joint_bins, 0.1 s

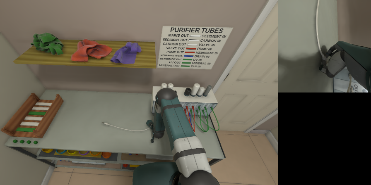R joints -10 81 106 -55 -45, 535 73 800, 38 -37 -85, 71 71 1, 0, tips 18 36 105, 19 58 107, 7 44 64. Torso joints 844. Base. Head 2 48. Camera 19 176 1794, 67 2 -74, 4 -100 0

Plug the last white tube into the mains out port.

128 118 137 130 128 0 128 128 128 128 128 128 128 128 128 128 128 128 128 128 128
